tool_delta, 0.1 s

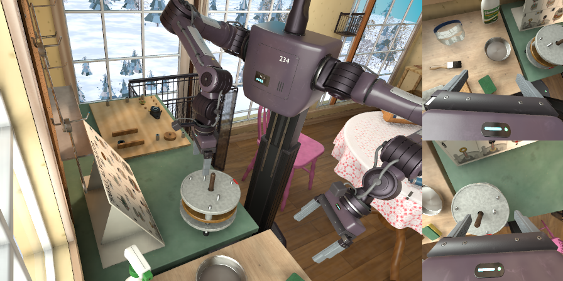R 32 614 754, 0 100 0, -32 0 95, 98. L 303 577 456, -56 83 -8, -13 0 99, 110. Base. Camera 836, 6 57 82, 99 -11 0

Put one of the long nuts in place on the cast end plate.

R527550518500500508493 L501500500500500500500 B500500500
